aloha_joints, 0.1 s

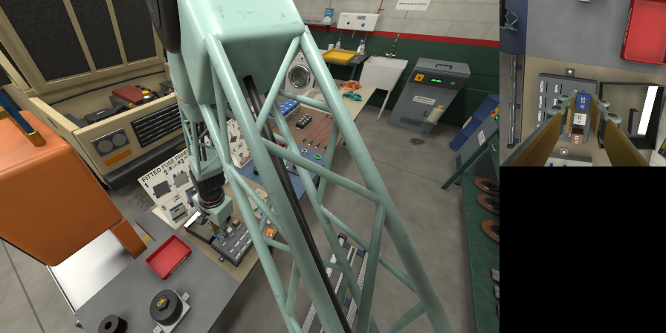R joints -65 46 117 -3 17 68, 320 618 104, 2 0 -100, 0 100 0, 27. Torso joints 295. Camera 47 260 872, 60 44 -67, 59 -80 0
[-1.140, 0.808, 2.036, -0.058, 0.292, 1.190, 0.15, 0.295]

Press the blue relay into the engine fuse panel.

[-1.135, 0.832, 2.031, -0.014, 0.279, 1.145, 0.00, 0.295]
